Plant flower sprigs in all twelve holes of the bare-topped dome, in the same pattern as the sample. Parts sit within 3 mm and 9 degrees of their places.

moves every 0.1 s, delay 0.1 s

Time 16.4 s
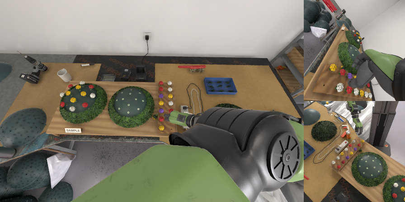C560 R531669314496592538407483532041t515519624i523575625m506575625r490540566e609591257 E467560

R481511515500518500500
R479513516497518499500
R477515517494518499500
R477516518492517499500
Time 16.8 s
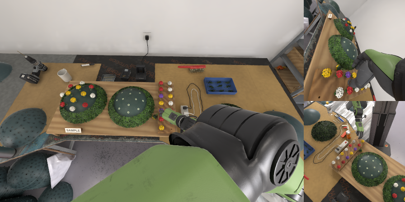C560 R523674320505593538419482555041t515519624i523575625m506575625r490540566e593610244 E467560

R477517519490515500500
R478518520489514501500
R479520520488514502500
R481521518488514502500
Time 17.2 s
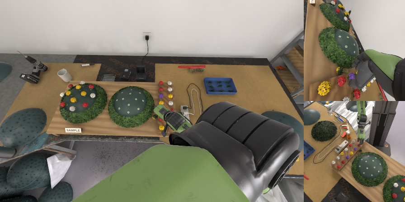C560 R514681328512597522434491575041t515519624i523575625m506575625r490540566e572625245 E467560

R484521516488514502500
R487521513489513502500
R492518508492510502500
R497514504494507501500
